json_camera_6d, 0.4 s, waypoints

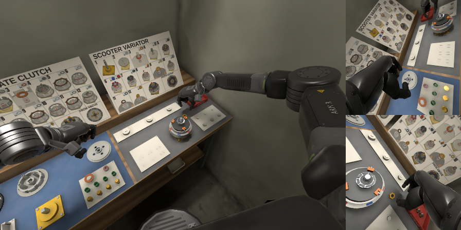R 65 -44 790, 0 64 77, -87 -38 32, 21, tips 15 21 124, 15 72 125, 6 43 74, -10 40 66, -21 39 59. L -293 106 540, 0 64 77, -19 75 -63, 23, tips 16 -21 106, 17 -73 107, 6 -44 74, -10 -40 66, -21 -39 59. Base. Head -15 50. Camera 665, 0 -64 -77
{"right": {"position": [0.065, -0.044, 0.790], "rotation": [-0.497, 0.666, -0.557, -0.868, -0.378, 0.322], "gripper": 0.021, "thumb": [0.015, 0.021, 0.124], "index": [0.015, 0.072, 0.125], "middle": [0.006, 0.043, 0.074], "ring": [-0.010, 0.040, 0.066], "little": [-0.021, 0.039, 0.059]}, "left": {"position": [-0.293, 0.106, 0.540], "rotation": [0.982, 0.145, -0.120, -0.188, 0.754, -0.629], "gripper": 0.023, "thumb": [0.016, -0.021, 0.106], "index": [0.017, -0.073, 0.107], "middle": [0.006, -0.044, 0.074], "ring": [-0.010, -0.040, 0.066], "little": [-0.021, -0.039, 0.059]}, "base": [0.000, 0.000, 0.000], "head": [-0.262, 0.872]}

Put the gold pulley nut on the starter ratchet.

{"right": {"position": [0.065, 0.002, 0.843], "rotation": [-0.503, 0.665, -0.551, -0.864, -0.385, 0.324], "gripper": 0.021, "thumb": [0.015, 0.021, 0.124], "index": [0.014, 0.072, 0.125], "middle": [0.006, 0.044, 0.074], "ring": [-0.010, 0.040, 0.067], "little": [-0.021, 0.039, 0.059]}, "left": {"position": [-0.293, 0.107, 0.539], "rotation": [0.982, 0.145, -0.119, -0.188, 0.754, -0.629], "gripper": 0.024, "thumb": [0.016, -0.020, 0.106], "index": [0.017, -0.074, 0.108], "middle": [0.006, -0.044, 0.075], "ring": [-0.010, -0.041, 0.066], "little": [-0.021, -0.039, 0.059]}, "base": [0.000, 0.000, 0.000], "head": [-0.262, 0.871]}
